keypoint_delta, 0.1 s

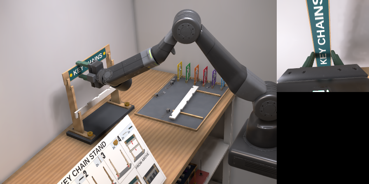R -320 799 1578, -82 0 58, 2 100 2, 55. Base. Camera 1107, -4 51 86, 100 8 0

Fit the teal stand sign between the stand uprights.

R500502502499492501499513498
